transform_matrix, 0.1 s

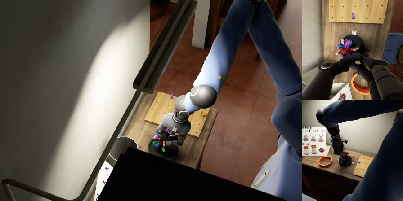R 535 53 122, 21 -1 -98, -96 -17 -20, 0, tips 0 -5 174, 15 9 178, -15 2 175. Camera 110 1013 1655, 30 -56 -78, -87 -49 2
matrix: 0.165 -0.965 0.205 0.535 -0.985 -0.171 -0.011 0.053 0.046 -0.201 -0.979 0.122; gripper: 0.000; thumb: 0.000 -0.005 0.174; index: 0.015 0.009 0.178; middle: -0.015 0.002 0.175

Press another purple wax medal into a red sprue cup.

matrix: 0.167 -0.964 0.207 0.535 -0.985 -0.173 -0.009 0.053 0.045 -0.203 -0.978 0.122; thumb: 0.000 0.015 0.162; index: 0.015 -0.015 0.168; middle: -0.015 -0.012 0.167
